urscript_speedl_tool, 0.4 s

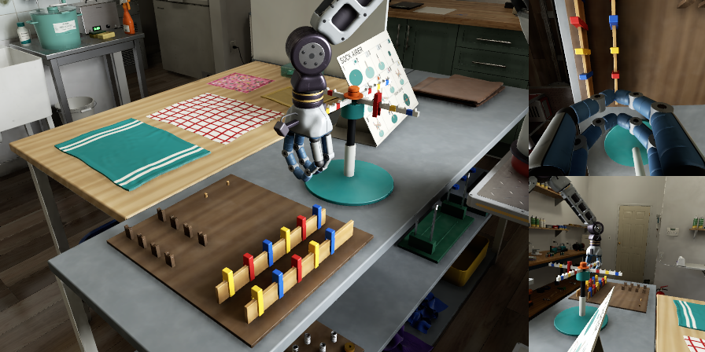R 73 465 843, 1 100 0, -74 0 67, 0, tips 19 -9 145, 18 4 144, -18 6 145, -18 -6 145. Base. Camera 1499, -2 49 87, 100 4 0

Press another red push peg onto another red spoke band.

speedl(in_tool([0.010, -0.001, 0.125, 0.03, 0.00, 0.08]), a=5)
rq_move(181)
set_thumb([0.000, -0.034, 0.000])
set_index([0.000, 0.035, 0.000])
set_middle([0.000, 0.035, 0.000])
set_ring([0.000, -0.035, 0.000])
set_base([0.000, 0.000, 0.000])
